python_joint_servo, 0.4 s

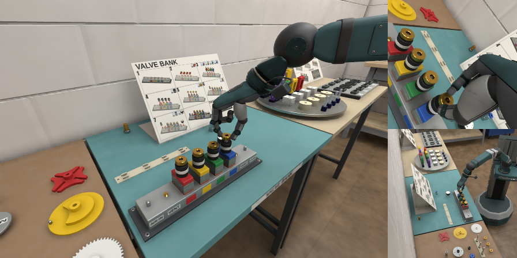R joints 38 41 56 46 0, 634 -436 126, 0 0 -100, 79 -62 0, 10, tips 15 29 124, 15 63 125, 6 44 63. Torso joints 472. Base. Camera 797 -56 360, -18 -86 -47, -98 21 -2
arm.servo_j([0.670, 0.714, 0.971, 0.810, -0.006])
arm.gripper.move(0.010)
arm.move_thumb(0.015, 0.029, 0.124)
arm.move_index(0.015, 0.063, 0.125)
arm.move_middle(0.006, 0.044, 0.063)
torso.move(0.472)
base.move(0.000, 0.000, 0.000)

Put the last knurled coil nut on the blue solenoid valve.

arm.servo_j([0.671, 0.711, 0.985, 0.799, -0.007])
arm.gripper.move(0.012)
arm.move_thumb(0.015, 0.027, 0.124)
arm.move_index(0.015, 0.067, 0.125)
arm.move_middle(0.006, 0.045, 0.065)
